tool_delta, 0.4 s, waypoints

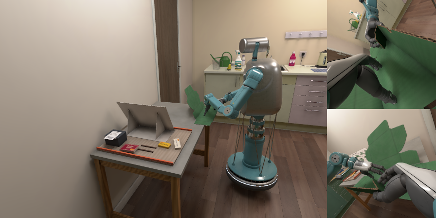R 500 723 1833, -23 26 -94, -97 0 24, 31, tips 15 25 124, 21 67 125, 4 76 125. L 367 755 1775, -29 95 14, -38 2 -93, 90, tips 15 6 124, 21 -99 125, 4 -99 125. Base. Camera 771, -2 37 93, 100 6 0

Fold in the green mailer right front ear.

R504513515507499498472t501512497i499492499m500492499 L505504513499501500485t508485502i501515502m500500500 B501500500
